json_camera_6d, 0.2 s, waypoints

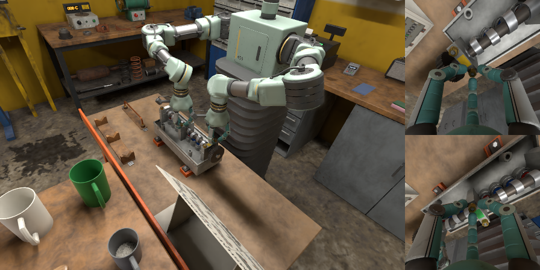R -93 -51 978, -5 75 66, 42 -58 70, 23, tips 0 -20 147, 17 10 146, -17 10 147. L 51 15 910, -5 75 66, -53 -57 62, 23, tips 0 19 146, 17 -10 146, -17 -10 146. Base. Camera 780, 5 -76 -65
{"right": {"position": [-0.093, -0.051, 0.978], "rotation": [-0.906, -0.313, 0.286, 0.421, -0.580, 0.698], "gripper": 0.023, "thumb": [0.000, -0.020, 0.147], "index": [0.017, 0.010, 0.146], "middle": [-0.017, 0.010, 0.147]}, "left": {"position": [0.051, 0.015, 0.910], "rotation": [-0.847, 0.319, -0.425, -0.529, -0.575, 0.624], "gripper": 0.023, "thumb": [0.000, 0.019, 0.146], "index": [0.017, -0.010, 0.146], "middle": [-0.017, -0.010, 0.146]}, "base": [0.000, 0.000, 0.000]}

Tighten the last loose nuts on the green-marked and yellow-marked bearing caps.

{"right": {"position": [-0.093, -0.052, 0.977], "rotation": [-0.978, 0.096, -0.184, -0.201, -0.646, 0.736], "gripper": 0.024, "thumb": [0.000, -0.020, 0.146], "index": [0.018, 0.009, 0.146], "middle": [-0.017, 0.010, 0.147]}, "left": {"position": [0.052, 0.014, 0.910], "rotation": [-0.366, 0.595, -0.715, -0.929, -0.270, 0.252], "gripper": 0.024, "thumb": [0.000, 0.019, 0.147], "index": [0.017, -0.010, 0.146], "middle": [-0.017, -0.010, 0.146]}, "base": [0.000, 0.000, 0.000]}
